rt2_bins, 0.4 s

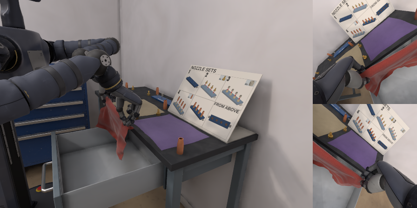R 486 -252 902, -7 -3 -100, 92 38 -8, 0, tips 15 41 123, 24 53 125, 6 46 124, -10 43 56, -22 42 51. L 395 -29 902, -7 -2 -100, -93 -37 7, 0, tips 15 -37 125, 25 -48 125, 7 -51 126, -10 -43 56, -22 -41 51. Base. Camera 496 -831 1147, 15 94 -30, 99 -14 3

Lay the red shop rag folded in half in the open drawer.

0 144 136 102 132 116 128 255 128 128 128 128 128 128 128 128 128 128 128 128 128 128 128 144 135 102 133 116 128 255 128 128 128 128 128 128 128 128 128 128 128 128 128 128 128 128 128 128
